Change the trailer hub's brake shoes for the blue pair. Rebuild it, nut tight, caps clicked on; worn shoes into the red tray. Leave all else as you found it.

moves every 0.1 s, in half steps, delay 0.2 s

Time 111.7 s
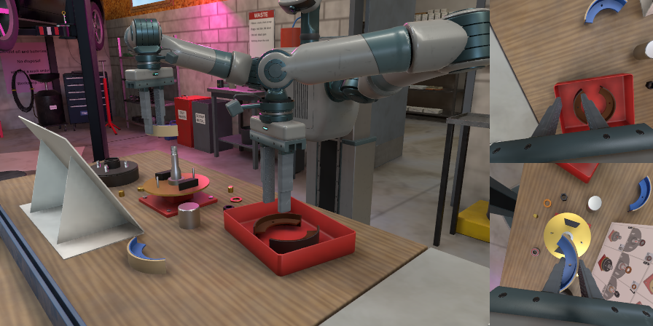C516 R438555525500600501432501427030e419492607 L516576436500600500454500589047e601497436

R500602487499506502500
R500604500
R500588503
R500556503
hold
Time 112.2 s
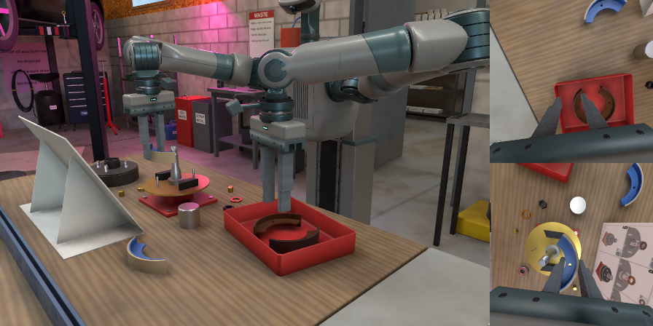C516 R439572515500600501423501436030e420501597 L516575436500600500454500589047e601497436

R502508504
hold
hold
hold
R500504503498498499500
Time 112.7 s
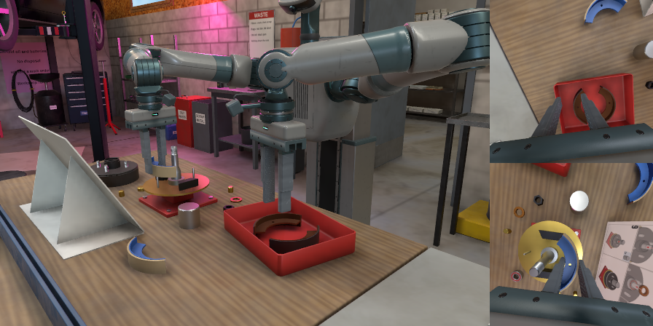C516 R439580515500600501423500436030e419505597 L516576436500600500454500589047e601497436

R500510503498496499500
R502516504
R502520504
R502522504
R500524503
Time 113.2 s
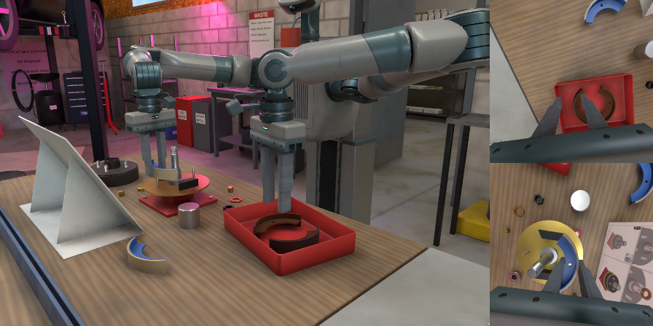C516 R439582515500600500424500435030e419507597 L516576436500600500454500589047e601497436

R500526503
R502528501
R502524501
R500520503
hold
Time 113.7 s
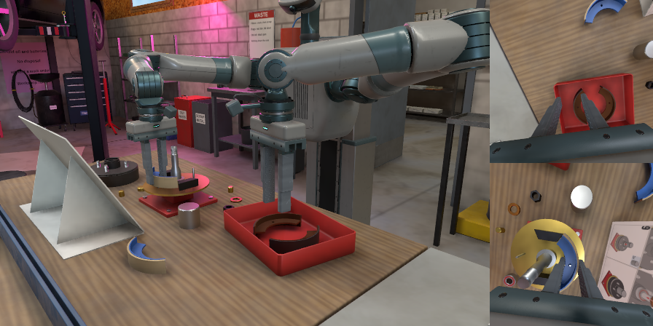C516 R439588515500600500424500435030e418510597 L516576436500600500454500589047e601497436

hold
R500500503
hold
hold
R500502503500500500517 L500498503500500500505
hold
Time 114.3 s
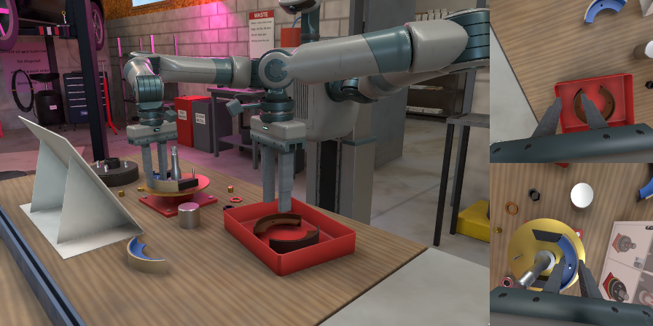C516 R439590515500600500424500435030e418512597 L516576436500600500454500589047e601497436

hold
hold
R502488504 L492498504500496500500
R502470504e503478500 L476504504500490500500
R498448506 L448512503500474500500
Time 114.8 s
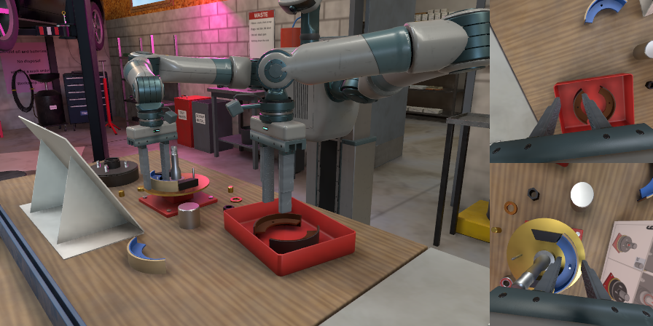C516 R439591515500600500424500435047e418512597 L516576436500600500454500589052e601498436

R491432508 L417520504498456499500e406486500
R471430520 L394526503498434499500e380486504
R441442537 L380530504499418502500e367488510
R412458557 L377532504499406502500
R394474568 L376532506499400502500
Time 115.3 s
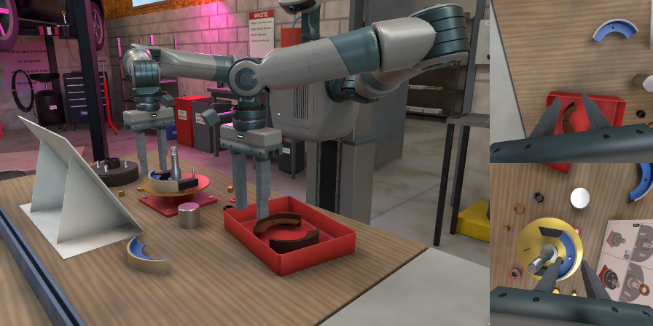C516 R436580517500600500424500435047e418505599 L501580436501600500430501571052e587495436

R385484573 L377532504499396502500
R382490576 L377532504499394502500
R381492575 L377532504497394503500
R381494575 L375530503497396503500e367524548
R381494575 L375530503497404503500e366532555
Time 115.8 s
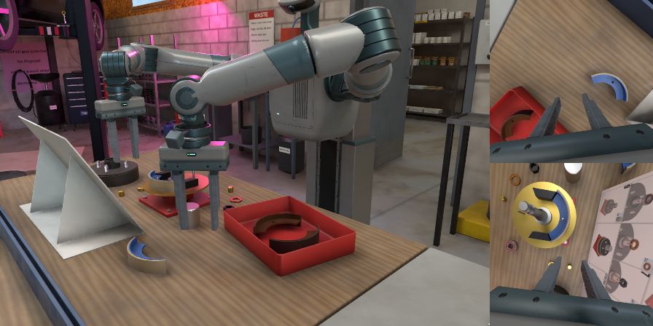C516 R412575531501600500424500435047e414504614 L474587436501600500400501504052e559496440

R382494576 L378530503499414502500e367542564
R383492575 L394528503499432502500
R389492571 L418522502499452502500
R402492562 L448512501499472502500
R426494548 L476504501
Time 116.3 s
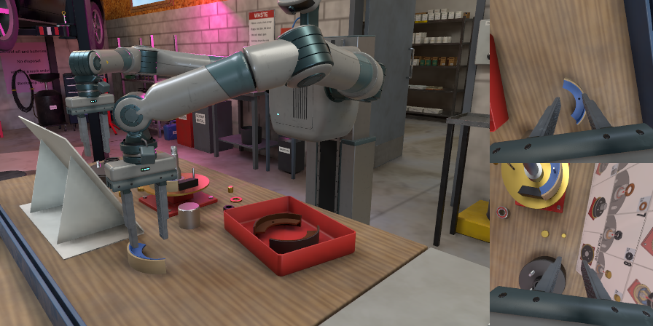C516 R386574546501600500424501435047e412507627 L448594436501600500418501443052e531503451

R453494531 L493500499
R479496516500500503500
L503498500
hold
hold
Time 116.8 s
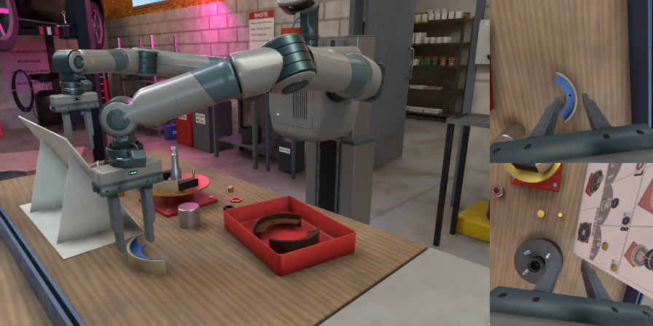C516 R373573554501600500424500435047e412508631 L443596436500600500423500436052e524506455

hold
hold
R504496498 L504498498
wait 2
L504498501
R503498500
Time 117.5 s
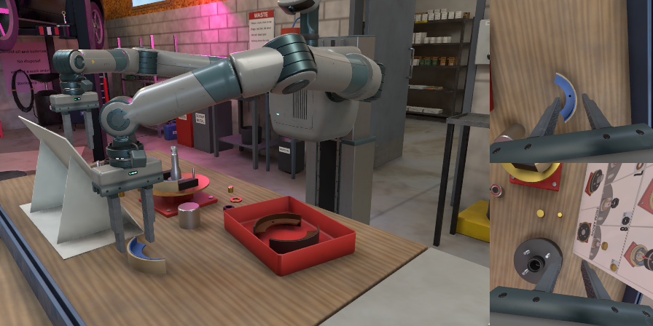C516 R373573554500600500424500435047e412508631 L443596436500600500423500436052e524506455

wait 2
L504510501
L506524499
L506540499500498500500
L503544500
L503540503
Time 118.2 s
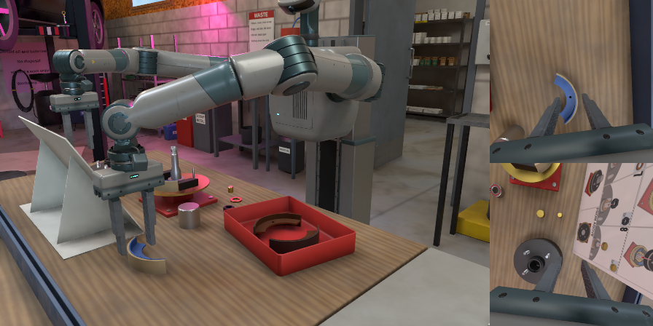C516 R373573554500600500424500435047e412508631 L444598436500600500423500436052e524507455

L502528501499500502500
L504516501
hold
hold
hold
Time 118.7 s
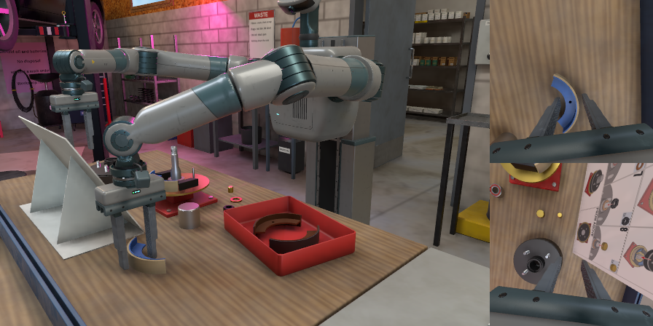C516 R373573554500600500424500435047e412508631 L444605436500600500424500435052e524512455

L502498501500500500460
L502498501500500500460
L502498501500500500460
hold
L503496503
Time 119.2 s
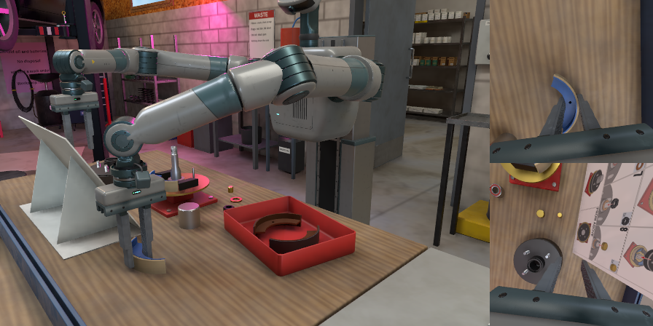C516 R373573554500600500424500435047e412508631 L444605436500600500424500435030e524512455

L503484503
L503464500
L503434500
L504408501
L503386503
L503376503
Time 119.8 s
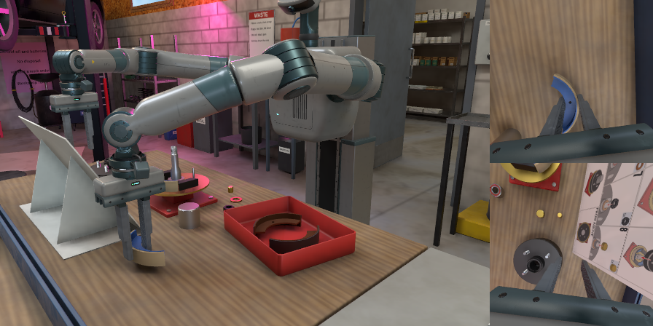C516 R373573554500600500424500435047e412508631 L444599436500600499424500435030e525509454

L502376501
L505384504500504500500
L506398524500520500500
L513412547501540498500
L519434578501560498500e518452507
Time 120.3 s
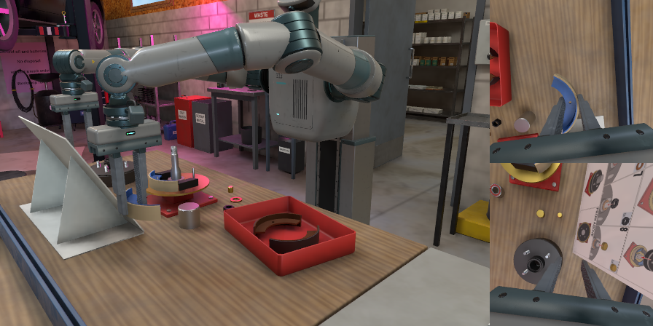C516 R373573554500600500424500435047e412508631 L444574436500600499423499436030e527496456

L524452600501576498500
L526468615500592500500
L527476621500602500500
L527480621501610498500
L527482618501614498500
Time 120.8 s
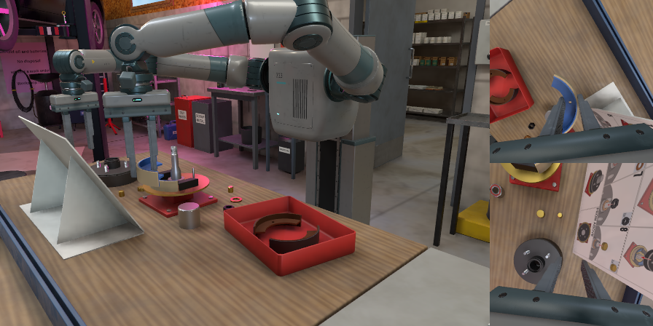C516 R373573554500600500424500435047e412507631 L447562455500600499401500483030e532485456

L525482617501618498500
L526484615503620500500
L526484615503620500500e487500510
Re501496493 L525484614501620498500e481500513
L525482614501620498500e475500518
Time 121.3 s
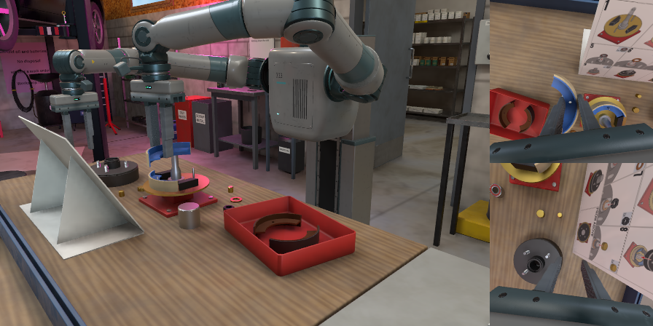C516 R373573554500600500424500435047e412508631 L452559480500600499424500565030e534482456

L525482614501620498500e471504520
L525482617501618498500e467506522
L527482618501614498500e463506526
L527486621500610500500e456506531
L528492622501604498500e452508536
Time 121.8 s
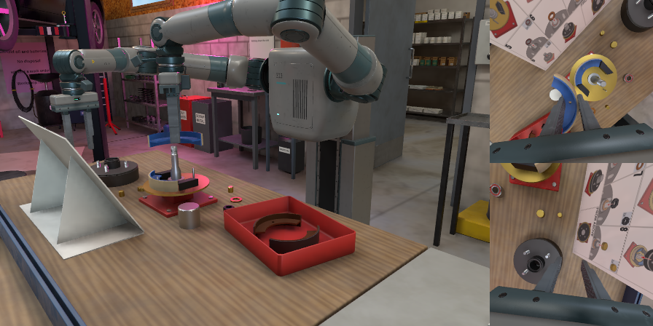C516 R373573554500600500424500435047e412507630 L457555505500600499504501600030e530481460

L527506621501592498500e448516537
L525522611503578500500e448522537
L519546581502556501500e457530527
L513566547502536501500
L509590520
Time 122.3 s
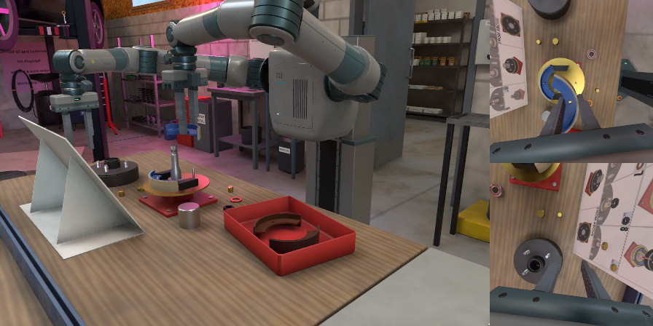C516 R373573554500600500424500435047e412507630 L462557531500600500568500573030e520483467

L505602507
L503592503500502500500
L504570501
L504538501
hold
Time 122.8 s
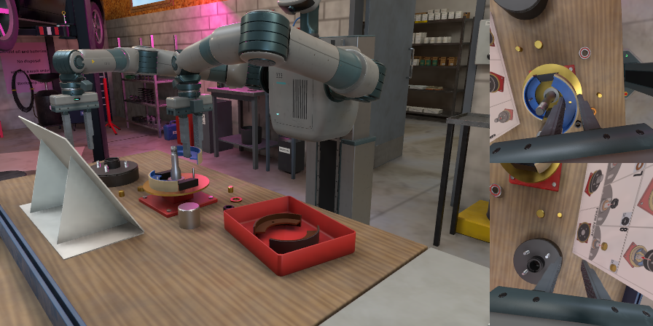C516 R373573554500600500424500435047e412507630 L463576535500600500576500565030e514493468

hold
hold
hold
L499502502500496500500
L499508502500492500500
L500516503
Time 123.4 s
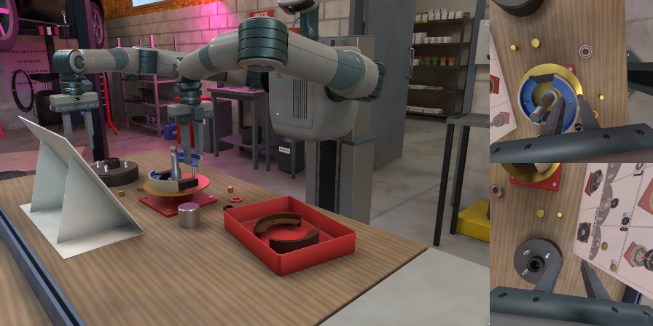C516 R373573554500600500424500435047e412507630 L463580535500600500576500565030e513496468

L502520501
L503522500
L503524500
L503526500
L503528500
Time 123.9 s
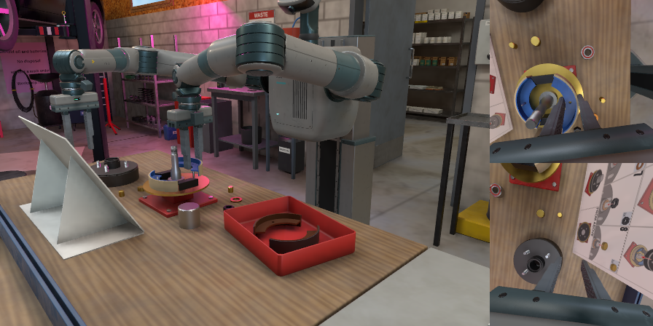C516 R373573554500600500424500435047e412507630 L462584535500600500574500567030e512499469

L503526500
L503522500
L503512500
hold
hold
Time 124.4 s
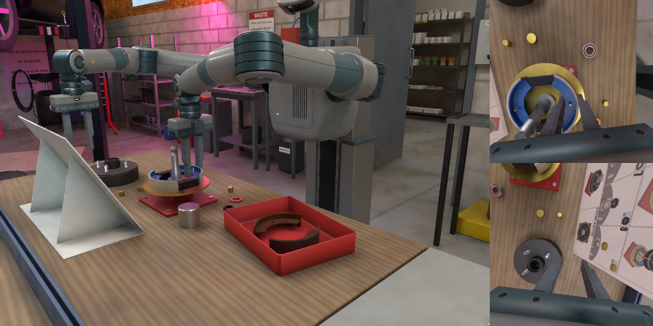C516 R373573554500600500424500435047e412507630 L462590535500600500574500567030e511503469

R503498500500500500484 L503502500500500500517
hold
L503500500
hold
R506498499500498500500 L503494500
